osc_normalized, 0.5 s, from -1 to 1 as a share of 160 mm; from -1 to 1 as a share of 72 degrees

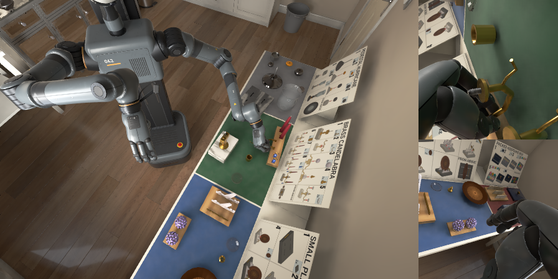R 552 68 369, 0 0 -100, 100 0 0, 96, tips 17 -13 122, 29 106 123, 6 107 125, -18 107 121. L 525 602 33, 30 67 -68, -88 47 7, 3, tips 17 -35 123, 24 -54 125, 6 -54 124, -14 -43 57. Base. Camera 895 209 996, -44 9 -89, 21 98 0

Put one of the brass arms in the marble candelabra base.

[0.000, 0.000, 0.000, 0.000, 0.000, 0.000, -1.00, 0.000, 0.000, 0.000, 0.000, 0.000, 0.000, 0.000, 0.000, 0.000, 0.000, 0.000, 0.000, -0.001, 0.000, 0.079, 0.000, 0.000, 0.000, 1.00, 0.000, 0.000, 0.000, 0.000, 0.000, 0.000, 0.000, 0.000, 0.000, 0.000, 0.000, 0.000, 0.000, 0.000, 0.000]
